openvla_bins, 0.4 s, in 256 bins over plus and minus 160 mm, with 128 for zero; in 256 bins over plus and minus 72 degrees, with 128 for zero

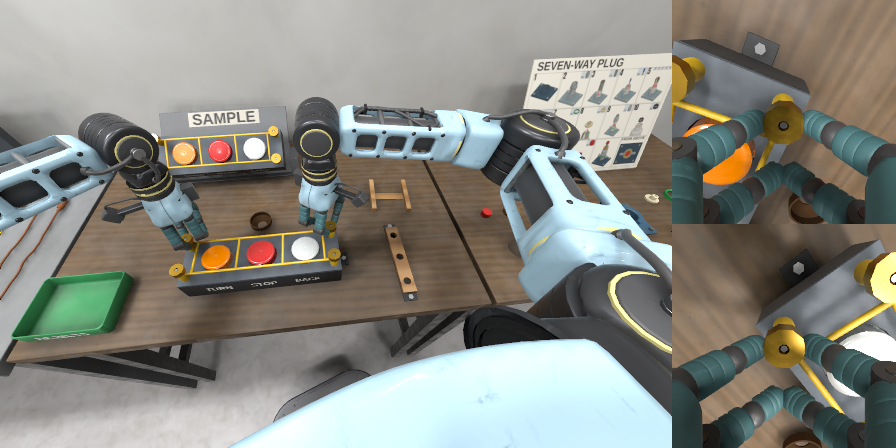R -28 -5 540, 0 60 80, -47 71 -53, 19, tips 18 -18 130, 19 18 131, -19 5 127, -19 -7 127. L -293 22 519, 0 60 80, -48 -70 53, 19, tips 19 17 131, 19 -18 131, -19 -6 127, -19 6 127. Base. Camera 524, 0 -59 -80

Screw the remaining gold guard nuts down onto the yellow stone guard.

140 125 131 128 182 201 10 128 128 128 128 128 128 128 128 128 128 128 128 125 138 121 128 182 201 10 128 128 128 128 128 128 128 128 128 128 128 128 128 128 128
